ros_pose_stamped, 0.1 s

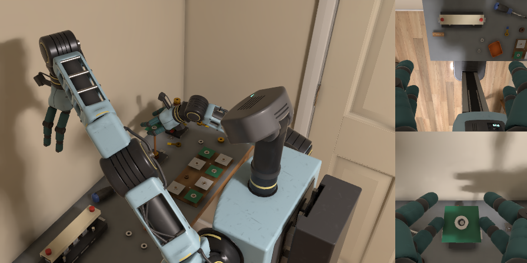R 606 -347 171, 79 1 -62, 1 -100 0, 55, tips 19 -36 131, 19 35 131, -19 32 131, -19 -31 131. L 505 119 514, 0 0 -100, 0 -100 0, 112, tips 19 66 131, 19 -66 131, -19 -66 131, -19 66 131. Base. Camera -214 786 1302, 38 -67 -64, -86 -51 3
right_pose: {position: {x: 0.6058, y: -0.3471, z: 0.1708}, orientation: {x: -0.899, y: -0.005, z: -0.438, w: 0.002}}
right_gripper: {position: 0.0551}
right_thumb: {thumb_x: 0.0186, thumb_y: -0.0358, thumb_z: 0.1313}
right_index: {index_x: 0.0186, index_y: 0.0355, index_z: 0.1311}
right_middle: {middle_x: -0.0186, middle_y: 0.0316, middle_z: 0.1309}
right_ring: {ring_x: -0.0186, ring_y: -0.0310, ring_z: 0.1314}
left_pose: {position: {x: 0.5054, y: 0.1185, z: 0.5137}, orientation: {x: -1.000, y: 0.000, z: 0.000, w: 0.001}}
left_gripper: {position: 0.1117}
left_thumb: {thumb_x: 0.0186, thumb_y: 0.0661, thumb_z: 0.1310}
left_index: {index_x: 0.0186, index_y: -0.0661, index_z: 0.1310}
left_middle: {middle_x: -0.0186, middle_y: -0.0661, middle_z: 0.1310}
left_ring: {ring_x: -0.0186, ring_y: 0.0661, ring_z: 0.1310}
base: {forward: 0.0000, left: 0.0000, turn_left: 0.000}

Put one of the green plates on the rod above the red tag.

right_pose: {position: {x: 0.6059, y: -0.3480, z: 0.1678}, orientation: {x: -0.899, y: -0.005, z: -0.438, w: 0.002}}
right_gripper: {position: 0.0553}
right_thumb: {thumb_x: 0.0186, thumb_y: -0.0349, thumb_z: 0.1314}
right_index: {index_x: 0.0186, index_y: 0.0350, index_z: 0.1312}
right_middle: {middle_x: -0.0186, middle_y: 0.0268, middle_z: 0.1303}
right_ring: {ring_x: -0.0186, ring_y: -0.0256, ring_z: 0.1306}
left_pose: {position: {x: 0.5054, y: 0.1185, z: 0.5138}, orientation: {x: -1.000, y: 0.000, z: 0.000, w: 0.000}}
base: {forward: 0.0001, left: 0.0000, turn_left: 0.000}
